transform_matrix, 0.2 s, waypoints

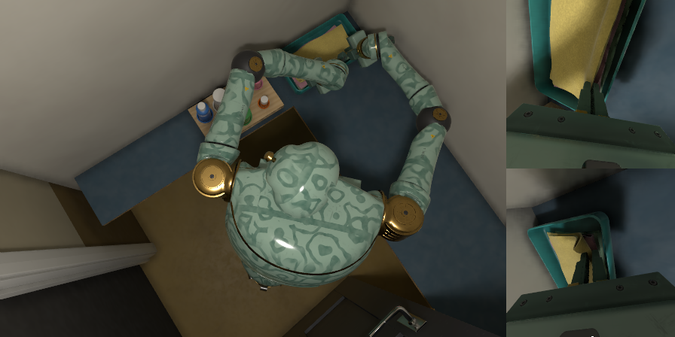R 655 -83 49, 27 27 -92, -65 -66 -38, 8. L 535 35 49, 28 28 -92, -65 -65 -40, 3. Base. Camera -47 118 1472, 15 3 -99, 22 -98 1
right matrix: 0.713 -0.646 0.272 0.655 -0.701 -0.659 0.272 -0.083 0.004 -0.385 -0.923 0.049; gripper: 0.008
left matrix: 0.712 -0.646 0.277 0.535 -0.702 -0.653 0.283 0.035 -0.002 -0.396 -0.918 0.049; gripper: 0.003
base: 0.000 0.000 0.000

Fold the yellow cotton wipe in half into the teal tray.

right matrix: 0.713 -0.611 0.344 0.652 -0.701 -0.622 0.349 -0.086 0.000 -0.490 -0.872 0.051; gripper: 0.004
left matrix: 0.712 -0.610 0.348 0.533 -0.702 -0.617 0.355 0.033 -0.002 -0.497 -0.867 0.051; gripper: 0.000
